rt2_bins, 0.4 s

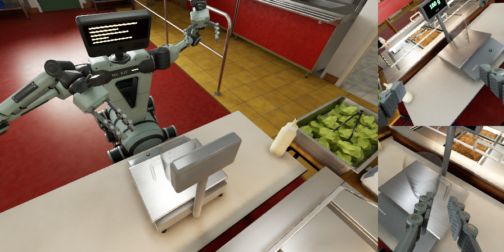R 538 -127 1036, 67 40 -63, 46 -89 -7, 26. L 303 313 1139, 79 -41 -45, -55 -81 -22, 116. Camera 960 -174 1460, -58 39 -72, 52 85 4

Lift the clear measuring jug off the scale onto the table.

0 140 142 102 114 139 75 198 128 128 128 128 128 128 0
